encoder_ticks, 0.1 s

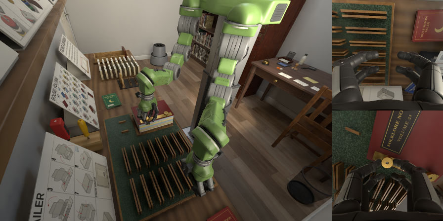R joints -42 30 27 59 65 -154 -96, 481 160 115, 0 0 -100, -92 -39 0, 23, tips 18 -20 147, 18 19 147, -18 16 146, -18 -16 146. L joints 44 7 75 26 126 139 -7, 437 546 141, 0 1 -100, -1 100 1, 36, tips 18 27 131, 18 -26 131, -18 -26 130, -18 26 131. Torso joints 715. Base. Camera 655 717 695, -33 -67 -66, -91 40 5
1572,2384,2355,2714,2787,297,951,23,18,-20,147,18,19,147,-18,16,146,-18,-16,146,2548,2133,2905,2348,3478,3634,1964,36,18,27,131,18,-26,131,-18,-26,130,-18,26,131,715,0,0,2048

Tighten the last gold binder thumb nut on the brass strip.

1572,2383,2356,2714,2787,297,952,6,18,-1,137,18,-9,132,-18,-8,133,-18,9,133,2548,2133,2906,2348,3478,3634,1963,36,18,26,131,18,-27,131,-18,-26,130,-18,26,131,715,0,0,2048
